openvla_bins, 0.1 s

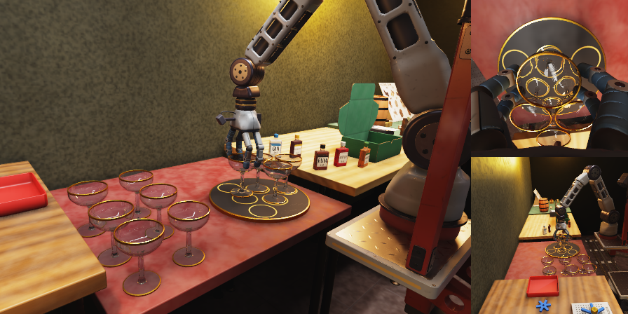R 23 6 918, -4 96 28, -50 -26 82, 75, tips 19 -46 147, 18 45 147, -18 44 146, -18 -47 147. Camera 412, 5 -96 -28

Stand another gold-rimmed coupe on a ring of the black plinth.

128 130 130 127 128 128 122 128 128 128 128 128 128 128 128 128 128 128 128
